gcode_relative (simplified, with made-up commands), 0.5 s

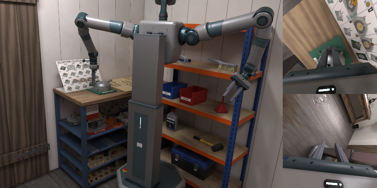R 16 -529 1044, -64 30 -71, -31 74 60, 42. L 8 660 949, 0 0 -100, 57 82 0, 18. Base. Camera -1514 -884 1470, 80 53 -28, 56 -82 4

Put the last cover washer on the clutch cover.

T1 G91 G1 X-0.2 Y-0.3 Z-0.2 A0.0 B0.0 C0.0 S42.6
T2 G91 G1 X10.4 Y-2.1 Z25.1 A0.0 B0.0 C0.0 S27.8
